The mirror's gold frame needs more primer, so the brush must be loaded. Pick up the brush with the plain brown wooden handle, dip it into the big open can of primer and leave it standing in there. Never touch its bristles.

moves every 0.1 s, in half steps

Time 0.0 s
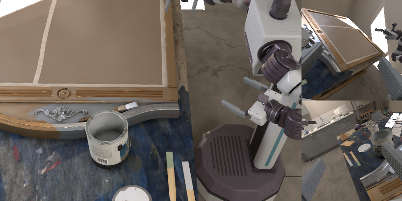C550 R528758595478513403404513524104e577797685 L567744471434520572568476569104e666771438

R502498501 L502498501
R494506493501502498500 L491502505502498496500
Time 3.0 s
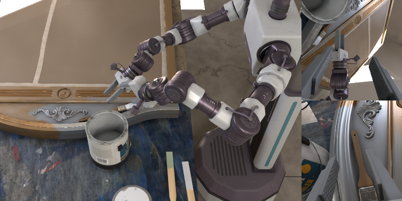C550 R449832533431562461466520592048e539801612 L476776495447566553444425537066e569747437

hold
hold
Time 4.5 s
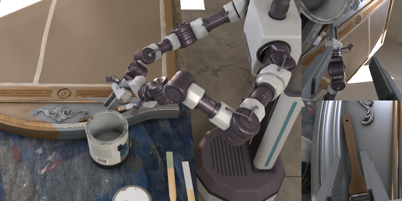C550 R447850531439568461465521591030e539799603 L476777495447566553445425537066e569747437

R505530498501500498500 L503498503
R505518498
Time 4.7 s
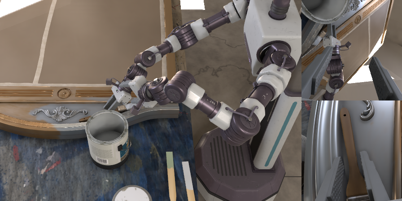C550 R447854530439569461465521591030e539799602 L476777495447566553445425537066e569747437

R506508502
R506502502
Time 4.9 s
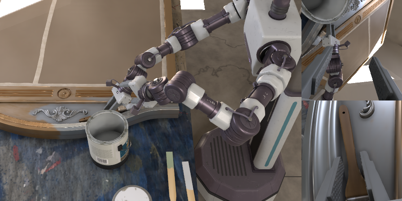C550 R447855530439569461465521591030e539800601 L476777495447566553445425537066e569747437

hold
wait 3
R506496502
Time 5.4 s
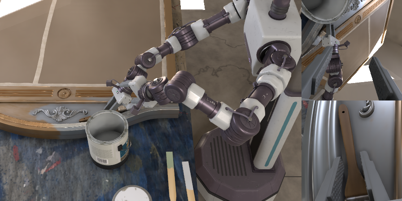C550 R448855530439569461465521591030e539800601 L476777495447566553445425537066e569747437

hold
hold
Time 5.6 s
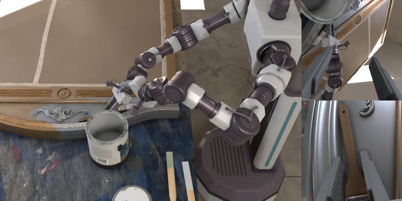C550 R448855530439569461465521591030e540800601 L476777495447566553445425537066e569747437

hold
R502500501500500500493
